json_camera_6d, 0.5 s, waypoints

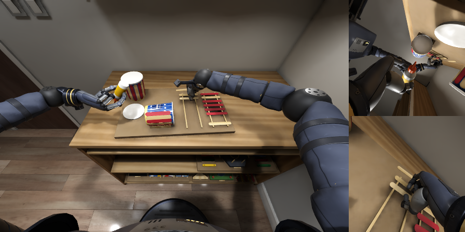R 86 -108 722, 0 62 78, -14 -78 61, 7, tips 17 31 106, 18 63 108, 6 43 74, -10 40 66, -21 39 60. L -216 -96 508, 76 -58 29, -63 -76 14, 29, tips 15 -23 125, 24 -67 125, 6 -69 126, -10 -43 55, -22 -42 50. Base. Head 1 50. Camera 520, 0 -64 -77
{"right": {"position": [0.086, -0.108, 0.722], "rotation": [-0.990, 0.108, -0.088, -0.140, -0.777, 0.614], "gripper": 0.007, "thumb": [0.017, 0.031, 0.106], "index": [0.018, 0.063, 0.108], "middle": [0.006, 0.043, 0.074], "ring": [-0.010, 0.040, 0.066], "little": [-0.021, 0.039, 0.060]}, "left": {"position": [-0.216, -0.096, 0.508], "rotation": [-0.143, 0.291, 0.946, -0.630, -0.764, 0.140], "gripper": 0.029, "thumb": [0.015, -0.023, 0.125], "index": [0.024, -0.067, 0.125], "middle": [0.006, -0.069, 0.126], "ring": [-0.010, -0.043, 0.055], "little": [-0.022, -0.042, 0.050]}, "base": [0.000, 0.000, 0.000], "head": [0.022, 0.873]}

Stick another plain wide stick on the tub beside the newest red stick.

{"right": {"position": [0.086, -0.098, 0.731], "rotation": [-0.990, 0.109, -0.084, -0.138, -0.782, 0.607], "gripper": 0.007, "thumb": [0.017, 0.030, 0.106], "index": [0.017, 0.063, 0.107], "middle": [0.006, 0.044, 0.075], "ring": [-0.010, 0.040, 0.067], "little": [-0.021, 0.039, 0.059]}, "left": {"position": [-0.215, -0.096, 0.508], "rotation": [-0.143, 0.291, 0.946, -0.630, -0.764, 0.140], "gripper": 0.015, "thumb": [0.016, -0.033, 0.123], "index": [0.023, -0.062, 0.124], "middle": [0.006, -0.064, 0.125], "ring": [-0.010, -0.043, 0.055], "little": [-0.022, -0.042, 0.050]}, "base": [0.000, 0.000, 0.000], "head": [0.020, 0.872]}
